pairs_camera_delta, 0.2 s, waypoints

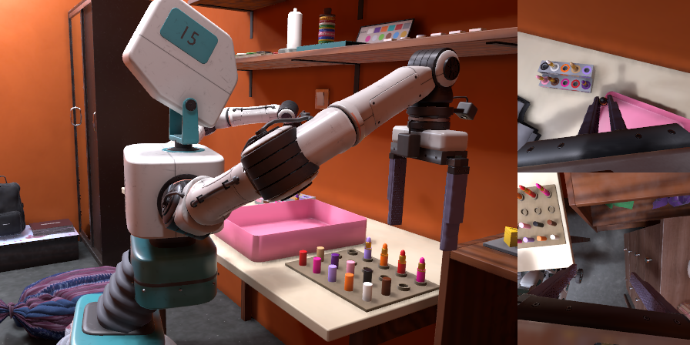R 266 94 749, -2 98 17, 30 17 -94, 128. L 161 5 1632, 25 79 56, 85 11 -52, 18. Base. Camera 463, 2 -98 -17

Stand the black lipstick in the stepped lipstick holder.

R: position x=+0 y=+0 z=+0 rotation rx=+0.0 ry=+0.0 rz=+0.0 | L: position x=-16 y=-10 z=+49 rotation rx=+0.3 ry=-0.4 rz=+0.0 grip=-18 | base forward=+0 left=+0 turn_left=+0.0
